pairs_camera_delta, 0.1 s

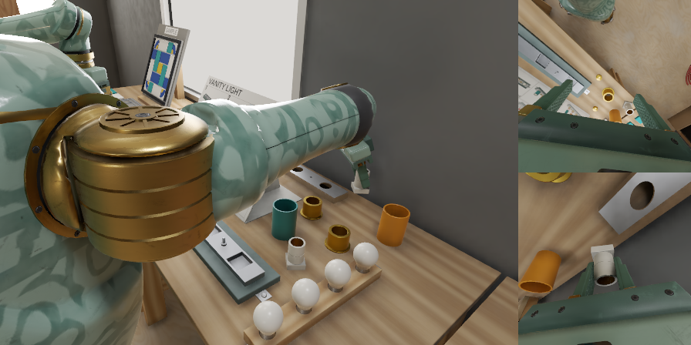R 267 16 859, 38 79 49, -12 -48 87, 33. L -398 -126 782, -2 88 47, -92 -20 32, 110. Base. Camera 1298, 2 -88 -48

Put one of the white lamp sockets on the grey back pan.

R: position x=-9 y=-34 z=-43 rotation rx=-0.1 ry=+1.9 rz=+1.3 grip=-33 | L: position x=+0 y=+0 z=+0 rotation rx=+0.1 ry=+0.0 rz=+0.0 | base forward=+0 left=+0 turn_left=+0.0
